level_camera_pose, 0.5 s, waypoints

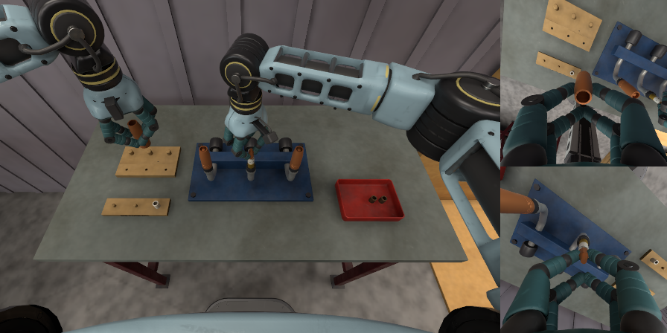R -8 450 346, 0 100 0, -81 -1 -58, 5, tips 18 -10 130, 19 11 131, -19 5 128, -19 -5 128. L -225 369 313, 0 100 0, 92 0 38, 16, tips 18 16 129, 19 -16 130, -19 -5 126, -19 5 126. Base. Head 0 57. Camera 633, 0 84 55, 100 0 0
R498613337500600500419499442005t500500500i500500500m500500500r500500500 L444592328500600500592500538016t500500500i500500500m500500500r500500500 B500500500 E500500

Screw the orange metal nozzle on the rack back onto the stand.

R501612338500600500400500507000t500526484i500459466m500468473r500532473 L444592328500600500592500538001t500472485i500544467m500528478r500471477
